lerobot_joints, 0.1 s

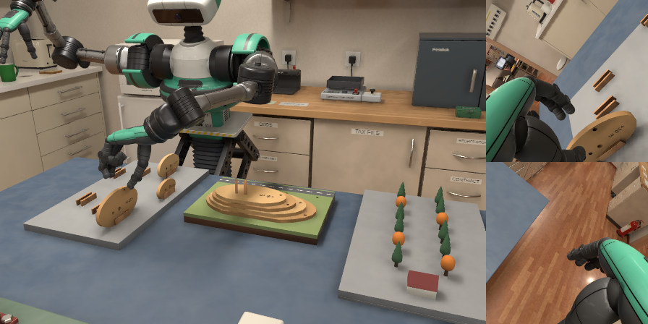R joints 120 86 -66 110 -89 97 -156, 431 -392 323, 0 -1 -100, 100 0 0, 96, tips 15 -12 123, 21 106 124, 4 106 125, -13 107 122, -28 104 102. L joints 97 24 -81 34 -45 75 86, 693 129 115, 24 -29 -93, 7 96 -28, 42, tips 15 -18 124, 24 -75 126, 6 -76 126, -10 -40 66, -21 -39 60. Torso joints 200. Base. Camera 1371 673 453, -87 -34 -35, -36 93 -2
{"right_j1.pos": 119.5, "right_j2.pos": 86.0, "right_j3.pos": -65.5, "right_j4.pos": 110.1, "right_j5.pos": -89.2, "right_j6.pos": 96.6, "right_j7.pos": -156.4, "right_grip.pos": 100, "right_thumb_x.pos": 15.0, "right_thumb_y.pos": -12.0, "right_thumb_z.pos": 123.1, "right_index_x.pos": 21.1, "right_index_y.pos": 105.7, "right_index_z.pos": 124.2, "right_middle_x.pos": 4.0, "right_middle_y.pos": 106.3, "right_middle_z.pos": 125.3, "right_ring_x.pos": -12.5, "right_ring_y.pos": 106.7, "right_ring_z.pos": 121.6, "right_little_x.pos": -28.1, "right_little_y.pos": 104.4, "right_little_z.pos": 102.2, "left_j1.pos": 97.3, "left_j2.pos": 23.7, "left_j3.pos": -80.9, "left_j4.pos": 33.8, "left_j5.pos": -45.2, "left_j6.pos": 75.0, "left_j7.pos": 85.9, "left_grip.pos": 44, "left_thumb_x.pos": 15.0, "left_thumb_y.pos": -18.3, "left_thumb_z.pos": 124.2, "left_index_x.pos": 23.6, "left_index_y.pos": -75.5, "left_index_z.pos": 125.5, "left_middle_x.pos": 6.4, "left_middle_y.pos": -75.9, "left_middle_z.pos": 125.8, "left_ring_x.pos": -10.0, "left_ring_y.pos": -39.9, "left_ring_z.pos": 66.4, "left_little_x.pos": -21.4, "left_little_y.pos": -38.9, "left_little_z.pos": 59.8, "t1.pos": 199.7, "forward.pos": 0.0, "left.pos": 0.0, "turn_left.pos": 0.0}

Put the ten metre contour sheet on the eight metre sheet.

{"right_j1.pos": 119.5, "right_j2.pos": 86.0, "right_j3.pos": -65.5, "right_j4.pos": 110.1, "right_j5.pos": -89.1, "right_j6.pos": 96.7, "right_j7.pos": -156.4, "right_grip.pos": 100, "right_thumb_x.pos": 14.9, "right_thumb_y.pos": -12.0, "right_thumb_z.pos": 123.1, "right_index_x.pos": 21.1, "right_index_y.pos": 105.6, "right_index_z.pos": 124.3, "right_middle_x.pos": 3.9, "right_middle_y.pos": 106.3, "right_middle_z.pos": 125.3, "right_ring_x.pos": -12.6, "right_ring_y.pos": 106.7, "right_ring_z.pos": 121.6, "right_little_x.pos": -28.1, "right_little_y.pos": 104.3, "right_little_z.pos": 102.2, "left_j1.pos": 94.9, "left_j2.pos": 23.5, "left_j3.pos": -80.6, "left_j4.pos": 33.4, "left_j5.pos": -45.2, "left_j6.pos": 73.5, "left_j7.pos": 83.5, "left_grip.pos": 44, "left_thumb_x.pos": 14.9, "left_thumb_y.pos": -19.0, "left_thumb_z.pos": 124.3, "left_index_x.pos": 23.2, "left_index_y.pos": -76.3, "left_index_z.pos": 125.8, "left_middle_x.pos": 5.6, "left_middle_y.pos": -75.8, "left_middle_z.pos": 125.8, "left_ring_x.pos": -10.1, "left_ring_y.pos": -40.0, "left_ring_z.pos": 65.9, "left_little_x.pos": -20.6, "left_little_y.pos": -38.9, "left_little_z.pos": 59.9, "t1.pos": 199.7, "forward.pos": 0.1, "left.pos": -0.1, "turn_left.pos": 0.0}
